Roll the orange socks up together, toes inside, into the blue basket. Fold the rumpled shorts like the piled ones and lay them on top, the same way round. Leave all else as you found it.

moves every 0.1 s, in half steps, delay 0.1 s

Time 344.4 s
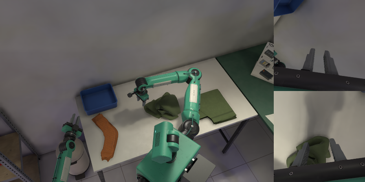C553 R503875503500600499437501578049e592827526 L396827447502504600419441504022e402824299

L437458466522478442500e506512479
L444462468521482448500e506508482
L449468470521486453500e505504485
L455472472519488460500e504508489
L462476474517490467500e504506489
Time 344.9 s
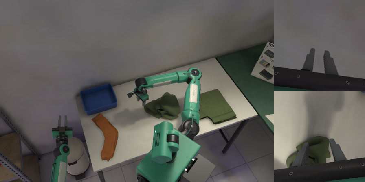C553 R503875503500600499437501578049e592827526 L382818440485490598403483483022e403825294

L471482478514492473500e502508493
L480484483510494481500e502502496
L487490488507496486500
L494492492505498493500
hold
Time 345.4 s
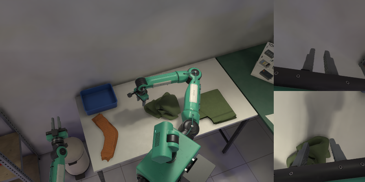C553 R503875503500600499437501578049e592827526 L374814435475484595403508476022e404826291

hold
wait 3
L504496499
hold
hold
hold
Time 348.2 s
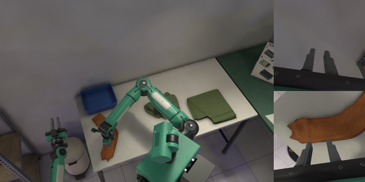C553 R445894427501600500513500599034e504826497 L374814434475483595403509476022e404826291

R472562458500514503500
R480546470500510503500
R493524485
R499508496
hold
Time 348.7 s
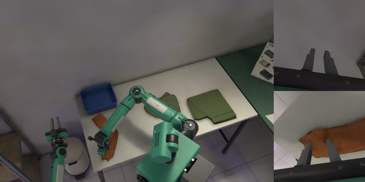C553 R440905420500600500520500598034e497832491 L374814434475483595403509476022e404826291

hold
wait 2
R504496502
hold
R504498502
hold
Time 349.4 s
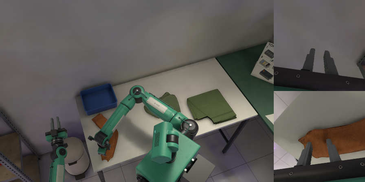C553 R440905420500600500520500598034e497832491 L374814434475483595403509476022e404826291

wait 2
R503506500
R503514500
R502518499
R500516500
R501510502
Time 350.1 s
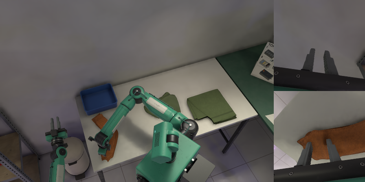C553 R440908420500600500520500598034e497834491 L374814434475483595403509476022e404826291

R503502500500500500497
hold
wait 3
R503500500
R503502500
hold
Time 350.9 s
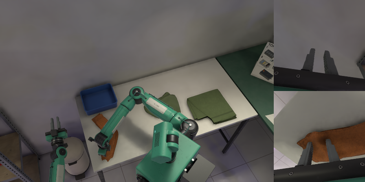C553 R440909420500600500520500598031e497835491 L374814434475483595403509476022e404826291

R503502500
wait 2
R503502500
R503504500500500500494
R504504505
R504502507500500500494
R503504510
R505504509500500500494
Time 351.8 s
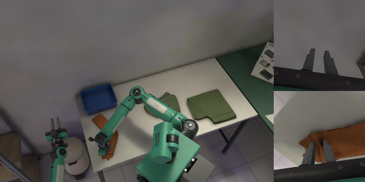C553 R440909421500600500520500598020e498835491 L374814434475483595403509476022e404826291

R505504509
R504504507500500500495
R504504507
R504504507500500500497
hold
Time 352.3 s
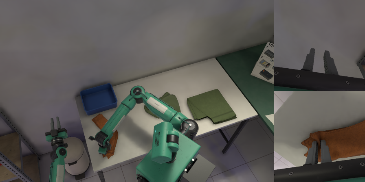C553 R441909423500600500520500598005e499835493 L374814434475483595403509476022e404826291

hold
hold
R503504500500500500497
hold
hold
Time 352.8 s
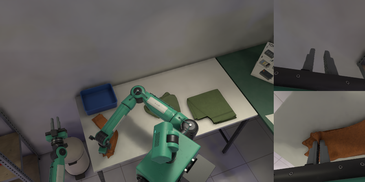C553 R441909423500600500520500598004e499835493 L374814434475483595403509476022e404826291

R504504502500500500504
hold
R503502500
R503490503
R504476505500498500500
R504454507501496502500
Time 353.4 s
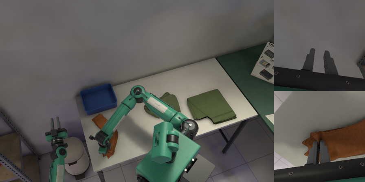C553 R441908423500600500520500598004e499834493 L374814434475483595403509476022e404826291

R505436512501494502500
R509428516500490500500
R510430521500486500500
R511434525500482500500
R510436531502480499500
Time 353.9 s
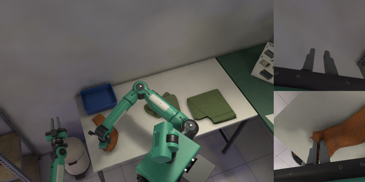C553 R442892427499600500511500599004e504824497 L374814434475483595403509476022e404826291

R511438535500480500500
R514440538500480500500
R515442540500480500500
R516442541502478499500
R515444540500478500500
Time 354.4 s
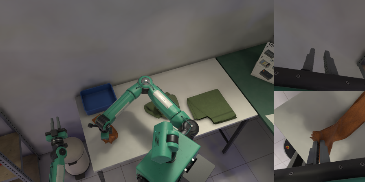C553 R445876437499600500493500600004e512818503 L374814434475483595403509476022e404826291

R515446537500476500500
R515448537500476500500
R515450537500476500500
R514450538500476500500
R514452538502474499500
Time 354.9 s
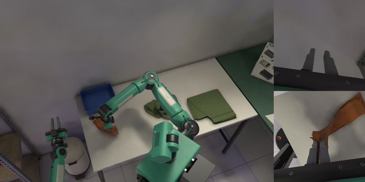C553 R448863447499600500471500596004e520813507 L374814434475483595403509476022e404826291

R515454537500474497500
R517454538500476500500
R517454538500476500500
R518454537500476500500
R517456535500476500500
